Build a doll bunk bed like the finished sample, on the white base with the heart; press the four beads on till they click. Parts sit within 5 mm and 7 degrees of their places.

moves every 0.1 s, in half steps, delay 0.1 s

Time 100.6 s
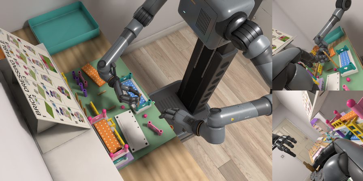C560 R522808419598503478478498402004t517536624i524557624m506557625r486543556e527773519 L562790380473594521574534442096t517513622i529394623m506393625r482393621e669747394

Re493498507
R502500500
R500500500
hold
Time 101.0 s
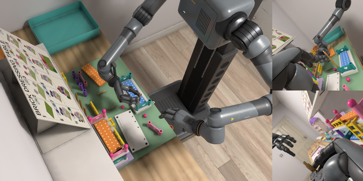C560 R522808419598504478478499402004t517536624i524557624m506557624r486543556e526773520 L562790380473594521574534442096t517513622i529394623m506393625r482393621e669747394

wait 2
R500500500498500502500
hold
R500500500498500502500
hold
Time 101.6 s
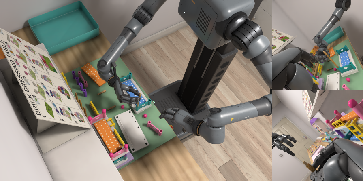C560 R522808419598505478478498402004t517536624i524558624m506557624r486543556e526773520 L562790380473594521574534442096t517513622i529394623m506393625r482393621e669747394

hold
hold
R500500500498500502500
hold
hold
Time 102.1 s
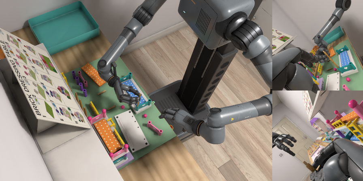C560 R522809419597506478478497402004t517536624i524558624m506556624r486543556e526773520 L562790380473594521574534442096t517513622i529394623m506393625r482393621e669747394

R500502500
R500504500
R500504500
R500504500
